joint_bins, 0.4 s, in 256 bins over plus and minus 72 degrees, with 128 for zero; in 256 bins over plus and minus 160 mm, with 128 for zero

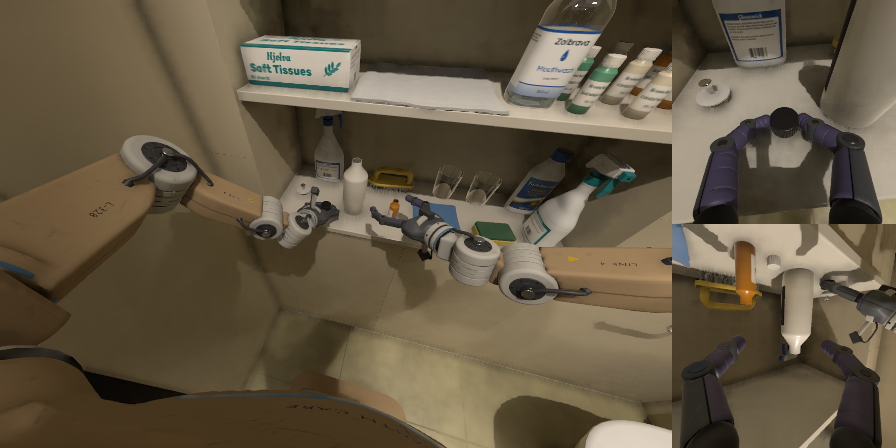R joints 85 24 -123 102 23 -39 -3, 541 -15 131, 76 59 -27, -61 79 0, 90, tips 0 -54 146, 0 52 147. L joints 85 20 -134 84 1 -52 -142, 614 189 14, 89 -6 -46, -7 -100 0, 27, tips 0 22 145, 0 -21 146. Torso joints 514. Camera 98 20 522, 65 17 -74, 25 -97 0

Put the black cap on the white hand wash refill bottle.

128 128 128 128 128 128 128 182 128 128 128 128 128 128 141 137 140 146 109 125 131 24 128 128 128 128 128 128 128
